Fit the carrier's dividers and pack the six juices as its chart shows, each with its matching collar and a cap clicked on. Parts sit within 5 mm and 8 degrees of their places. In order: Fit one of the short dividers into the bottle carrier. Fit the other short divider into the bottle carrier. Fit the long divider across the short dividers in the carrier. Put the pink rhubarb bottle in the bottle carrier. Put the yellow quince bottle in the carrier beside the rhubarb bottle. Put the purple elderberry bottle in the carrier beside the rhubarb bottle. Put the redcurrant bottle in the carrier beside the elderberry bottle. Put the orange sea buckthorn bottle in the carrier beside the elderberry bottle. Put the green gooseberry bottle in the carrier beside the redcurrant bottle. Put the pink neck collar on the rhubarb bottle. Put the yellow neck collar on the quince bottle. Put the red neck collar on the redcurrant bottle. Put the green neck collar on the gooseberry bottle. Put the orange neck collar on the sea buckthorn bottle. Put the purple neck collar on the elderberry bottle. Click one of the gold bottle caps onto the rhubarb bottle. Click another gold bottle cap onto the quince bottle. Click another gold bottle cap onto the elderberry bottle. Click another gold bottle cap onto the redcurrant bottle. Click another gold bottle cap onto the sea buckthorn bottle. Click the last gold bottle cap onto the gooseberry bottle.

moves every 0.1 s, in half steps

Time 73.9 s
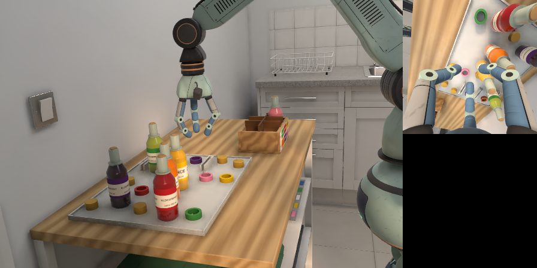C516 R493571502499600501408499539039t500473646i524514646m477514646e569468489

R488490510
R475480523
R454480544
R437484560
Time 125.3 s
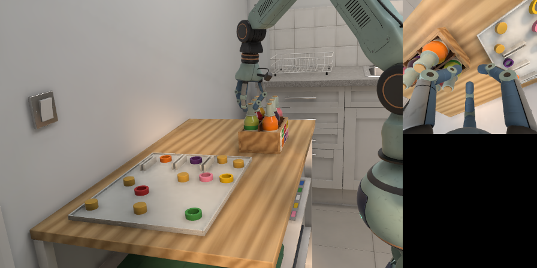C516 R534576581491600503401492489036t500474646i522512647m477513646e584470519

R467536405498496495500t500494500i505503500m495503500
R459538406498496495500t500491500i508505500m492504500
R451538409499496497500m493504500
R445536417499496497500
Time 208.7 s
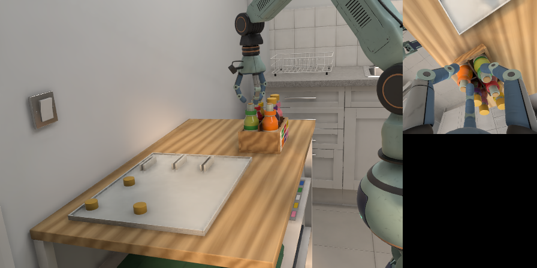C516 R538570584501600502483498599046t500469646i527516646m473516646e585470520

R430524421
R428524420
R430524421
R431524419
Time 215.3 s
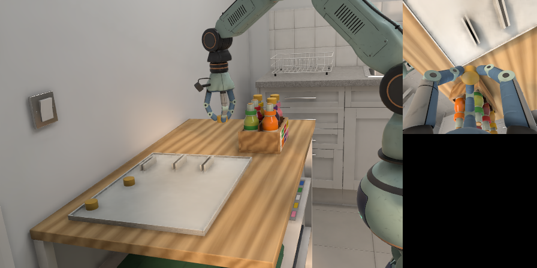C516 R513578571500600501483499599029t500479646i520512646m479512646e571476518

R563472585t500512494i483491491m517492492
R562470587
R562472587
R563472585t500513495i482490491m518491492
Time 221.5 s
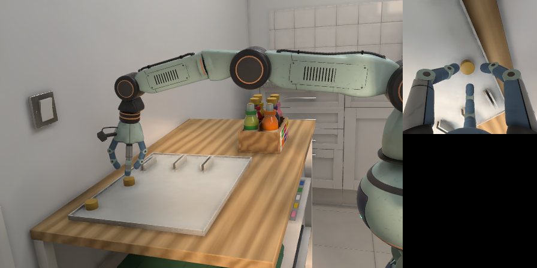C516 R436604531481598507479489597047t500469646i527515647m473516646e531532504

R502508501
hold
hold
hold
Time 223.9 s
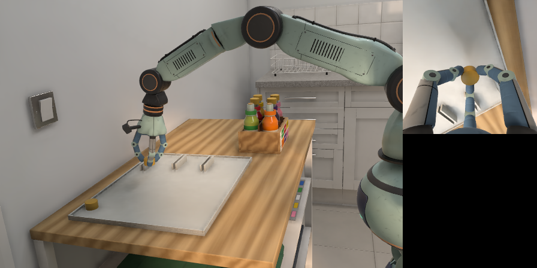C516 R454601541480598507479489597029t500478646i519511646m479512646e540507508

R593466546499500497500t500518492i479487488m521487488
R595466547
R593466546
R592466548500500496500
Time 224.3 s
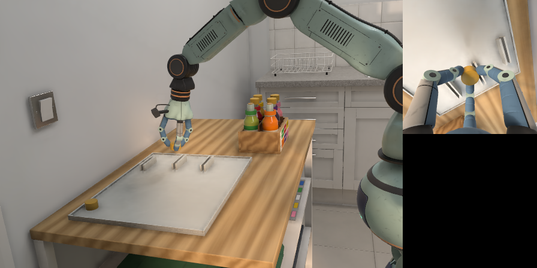C516 R475593552481598507479489597029t500479646i519511646m479512646e553490512

R592466548
R593468546
R595466547499500497500
R592466548
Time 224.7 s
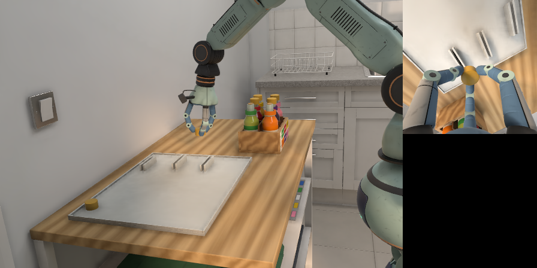C516 R496586562482598506478490597029t500479646i519511646m479512646e565479514

R592466548499500497500
R590466547
R590466547499500497500
R592466548
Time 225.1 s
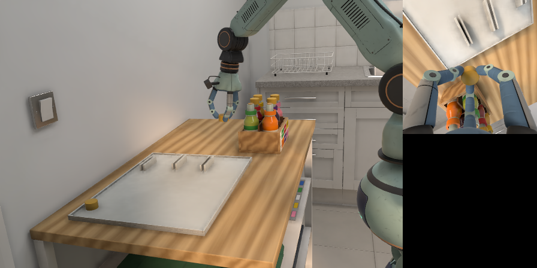C516 R516578573483598506478491597029t500479646i519511646m479512646e577471515

R593466546500500496500
R593464546
R592466548
R592468548t500515493i482490491m517488491
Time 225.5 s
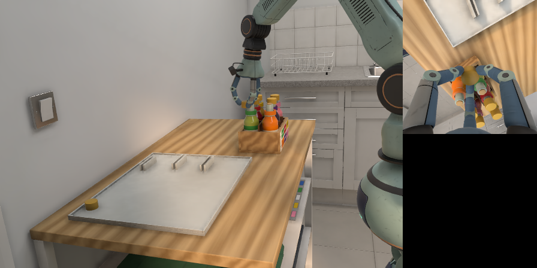C516 R537571583484599506478491597029t500479646i519511646m479512646e587467516

R592470548t500517492i480489489m519486489
R590474544499502497500i479488489m520486489
R580482542
R549500527
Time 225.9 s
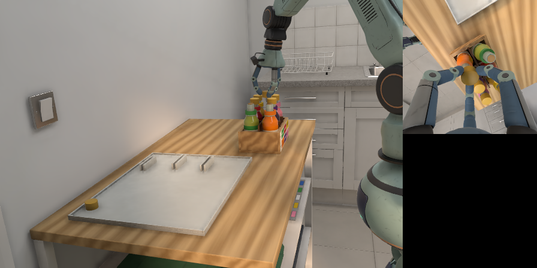C516 R555566593485599505479491597029t500479646i518511646m479512646e595465517

R520516510t500515493i483489491m518488490
R504516502t500513494i486491493m516490492
Rt500512495i487491494m515490493
hold
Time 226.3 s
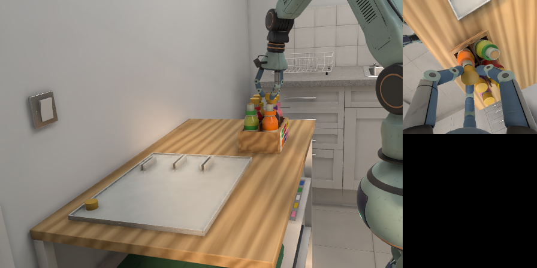C516 R556568593485599505479491597030t500478646i519511646m479512646e595465519

hold
hold
R498512499
R496522498
R496526498
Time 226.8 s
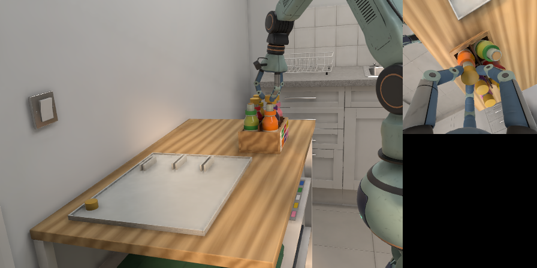C516 R556571593486599505479492597030t500478646i519511646m479512646e594466520

R497522501
R500512500
hold
hold
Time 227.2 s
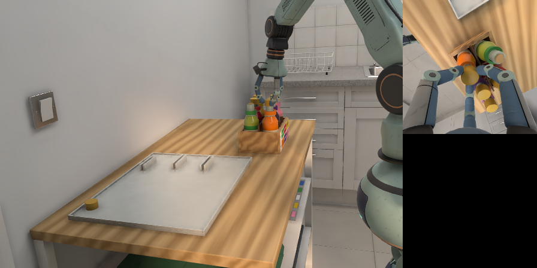C516 R556574593485599506479491597030t500478646i519511646m479512646e594467521

hold
R499512502t500519491i479487488m522486488
R499524502t500522488i475485484m526484484
R500528500t500523488i474485484m526484483
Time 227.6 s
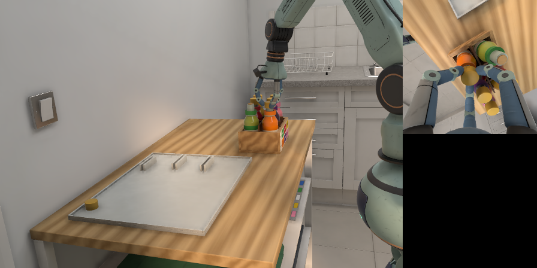C516 R555576593485599506479491597029t500479646i519511646m480512645e593467522

R500526500t500524487i473484482m528483482
R500526500t500526486i468482477m531482479
Rt500528484i466480474m534480476
Rt500529483i464479472m535479474
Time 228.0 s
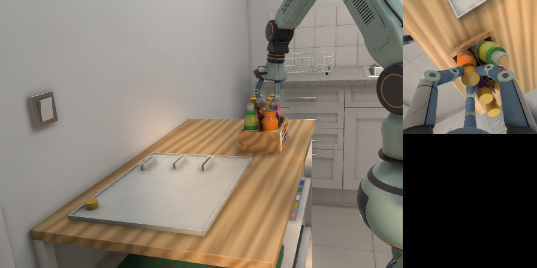C516 R556577593485599506479491597028t500480645i519511645m481513645e593467522

hold
R499520502t500523488i471483481m527483483
R499508502t500508497i489494495m510493496
R499496502t500499500i500501500m499500500
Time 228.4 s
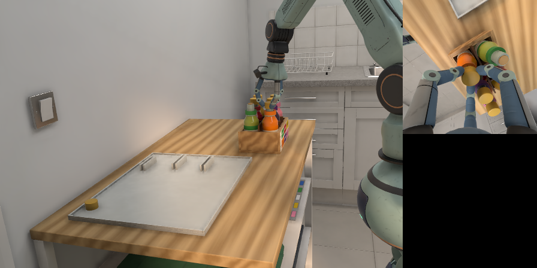C516 R556577593485599506479491597029t500479645i520511646m480514645e593467522

R499494502t500497500i502501500m498501500
R499494502t500496500i503502500m497502500
R500488500
R498476499
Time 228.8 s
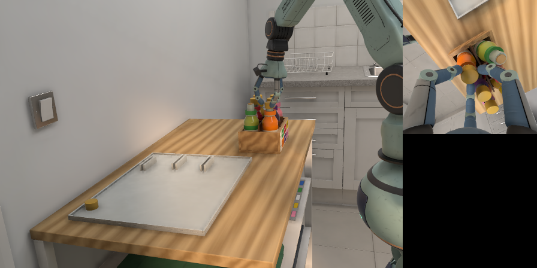C516 R556574593485599506479491597037t500475645i522513646m477515645e594467521

R494462495t500498500i502501500m500499500
R482454487499502502500t500497501i503501501m499499501
R452464470498504504500t500497501m498500501
R426484452498506504500t500497501i502501500m498500501
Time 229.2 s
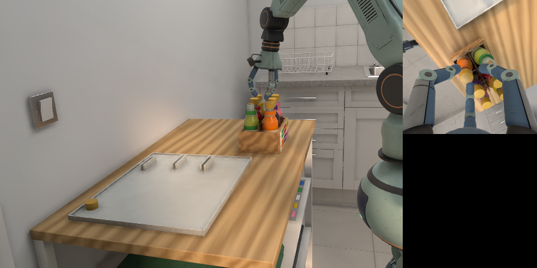C516 R548566588484599505481492598041t500472646i525514647m476515646e594465517

R414502444498506504500i501501500
R412512443499506506500
R411518445499508506500m499500500
R414522444498508508500
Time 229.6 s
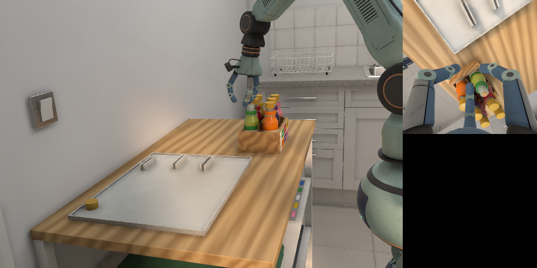C516 R529569576481598506487492599043t500470647i525515646m475515646e588465512

R414524444498508508500
R416522445498508508500
R413522446496508507500
R414524444496510507500
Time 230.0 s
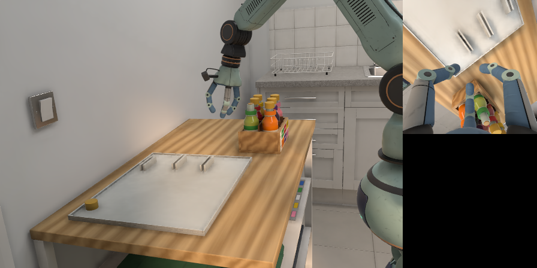C516 R509574563476597506494493600043t500470647i525515646m474515646e580467510

R414522444497510510500
R416522445497508510500t500505500i496498500m505497500
R416522445497508510500m508495500
R411524445497510510500t500505500i496498500m504498500
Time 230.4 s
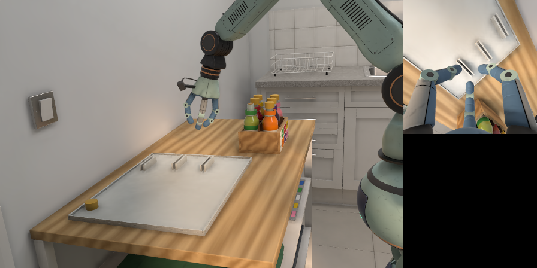C516 R490579551470595506502494600035t500475647i523513647m479512646e572471508

R413522446497510510500t500505500i496498500m504498500
R416522445496510509500t500505500i496498500m503498500
R416522445496510509500t500502500i498499500m501500500
R414522444497510510500t500508497i490494496m510494496
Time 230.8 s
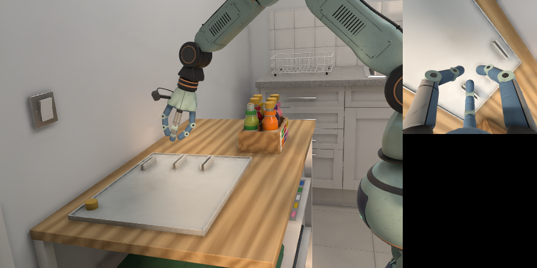C516 R471584539465593506510497599027t500479646i519511646m482511646e561478505

R413522446498508508500t500501500i499499500m501499500
R414522444496508507500t500508497i490494495m511494495
R414522444496508509500t500497502i503501502m497502502
R414522444497508510500t500497501
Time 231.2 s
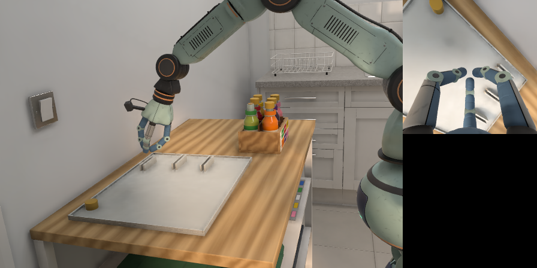C516 R452589526460592506516501599016t500483646i514508645m487507645e551487501

R414524444497508510500i505503503
R414522444496508509500
R415522447496508507500
R413524446496508507500
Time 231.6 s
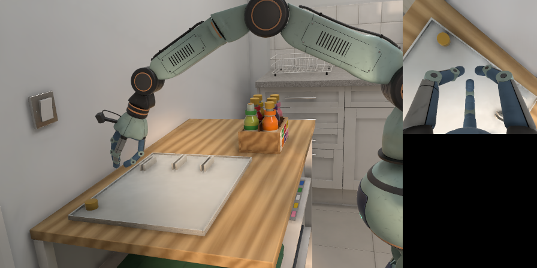C516 R433594514456590506522504597024t500480646i517510647m483510647e540500496

R412526443496506507500
R415526447498506508500
R423530453498506508500
R437534460
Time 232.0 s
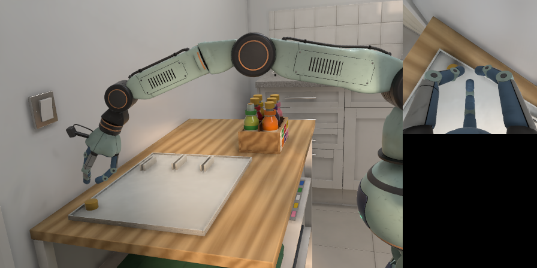C516 R415600503452588506526507596024t500480646i517510647m483510647e530522490

R463534475498502504500
R486530493
R497514501
hold
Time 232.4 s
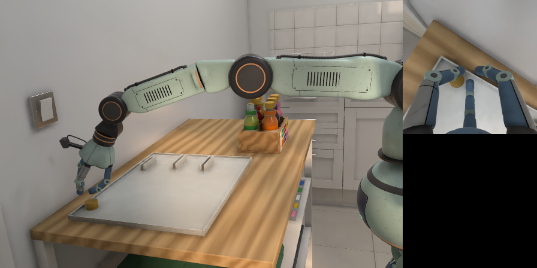C516 R412605501451587506527508596024t500480646i517510647m483510647e528535488

R499500502
hold
hold
hold
R500514500
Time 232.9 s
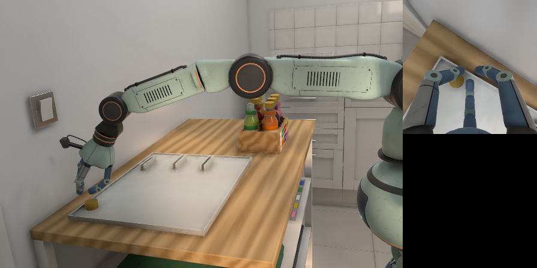C516 R412605501451587506527508596024t500480646i517510647m483510647e528534488

R503530499499500497500
R510532489499498493500
R517522479498498490500
R527508469496500485500
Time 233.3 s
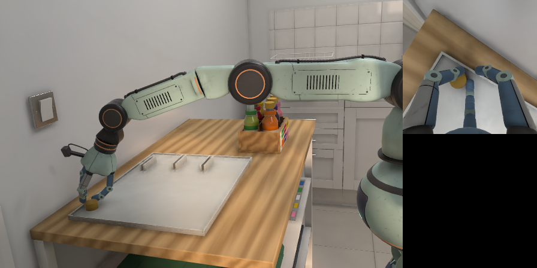C516 R414611499455589505526508596024t500480646i517510647m483510647e527538487

R534502463496500480500
R536500460496500480500
R535500461496500480500
R528500467496500485500t500500501
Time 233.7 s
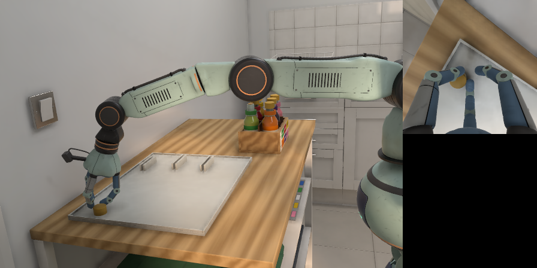C516 R422611490468595503528506596024t500480646i517510647m483510647e527535484

R520498477498500490500t500493501i505503500m494503500
R510486489499502493500t500486500i510506500m489506500
R504476496497506496500t500489500
R504482497495516497500
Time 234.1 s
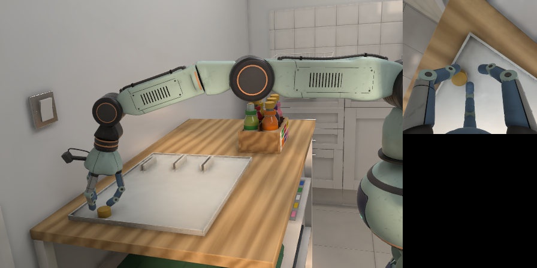C516 R425609487473596502530506595043t500469647i524514647m475514647e527534482

R504486496494526499500
R505496494492532498500
R505494494490534497500
R505496494490534497500
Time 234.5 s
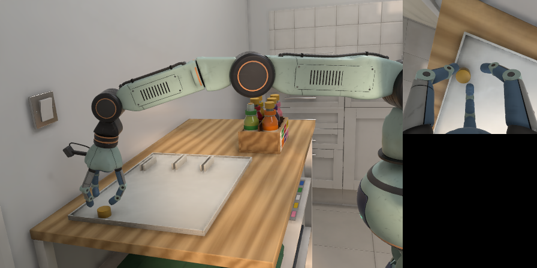C516 R426607486475597502551512585048t500468647i527516647m472516647e527533482

R505496494492532498500
R505496494492532498500
R505496494493534496500
R504498493493534496500
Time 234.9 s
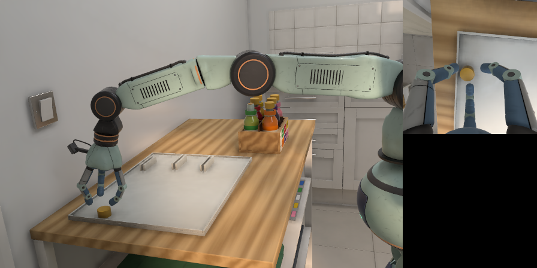C516 R427606485477597502571515569048t500468647i527516647m472516647e527532481

R504498493492532498500
R505496494492534498500
R507496495493534496500
R507498495493530496500
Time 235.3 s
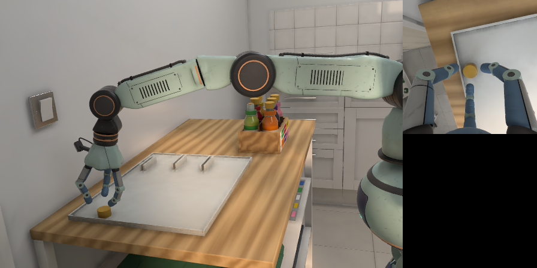C516 R428605483479598502586517548048t500468647i527516647m472516647e527532480

R504498496495526497500
R503498495496520498500
R504500497498512499500
R503502499
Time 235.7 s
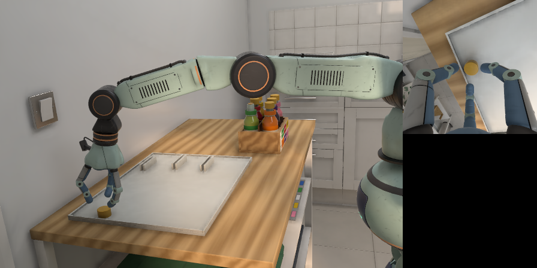C516 R429605482481598501593518533048t500468647i527516647m472516647e527532480

R500500500500502500500
hold
R500500500
hold
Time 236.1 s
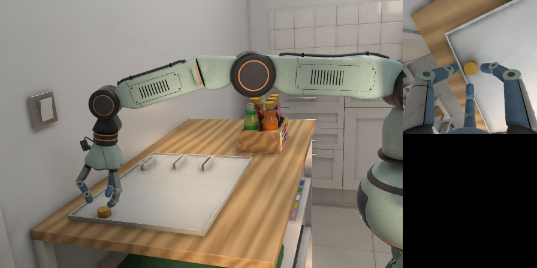C516 R429605482481598502593518532048t500468647i527516647m472516647e527532480

hold
hold
R500510500
R497520501499500502500
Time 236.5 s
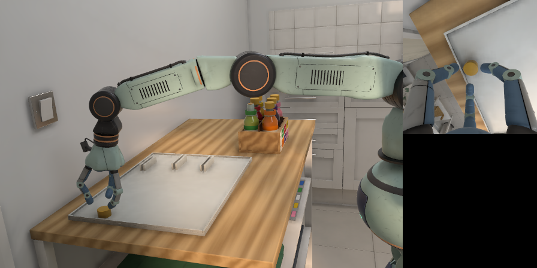C516 R429607482481598502593518533048t500468647i527516647m472516647e527532480

R497530501
R499532502t500506500i495497500m504497500
R500528500
R500520500t500506500m504497500
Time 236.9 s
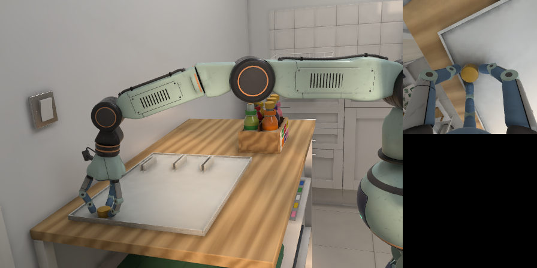C516 R429613482480598501593518532039t500473647i523514647m475514647e527535480

Rt500506500i495497500m505498500
Rt500506500i495497500m505498500
Rt500506500m505498500
Rt500502499i498499499m501499499
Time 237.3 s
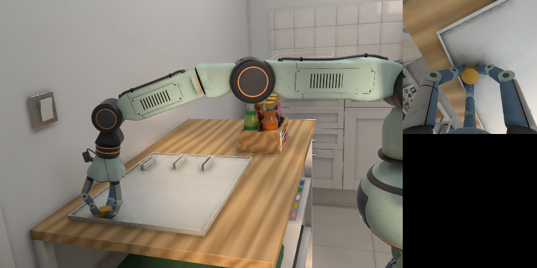C516 R429613482480598501593519532032t500477648i521513648m479513647e527536480

Rt500508496i490494495m509494496
Rt500515493i481489490m518489491
Rt500520491i476485486m524486487
R500488500t500516493i480488489m520489489
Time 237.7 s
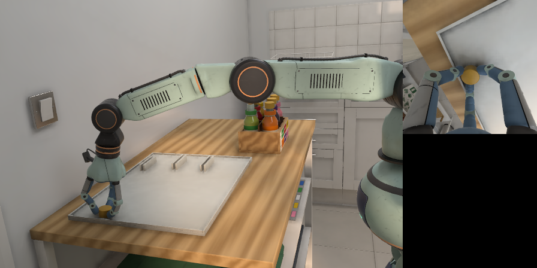C516 R429613482480598501593518532029t500479646i520512646m480511646e527536480

R503476504t500512495i483490492m516491492
R522464527500496500500
R546460552501492498500
R565458568501492498500t500513494i482489490m517491491
